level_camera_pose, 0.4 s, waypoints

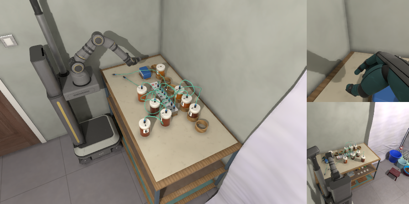R -154 1054 1527, -29 66 69, 91 -4 42, 15, tips 13 20 104, 13 60 105, 5 37 62. Base. Camera 1187, 0 73 68, 100 0 0
R462763632471566569591496542015t500500500i500500500m500500500 B500500500

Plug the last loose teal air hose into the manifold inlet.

R434769630440566545556495582015i501499501
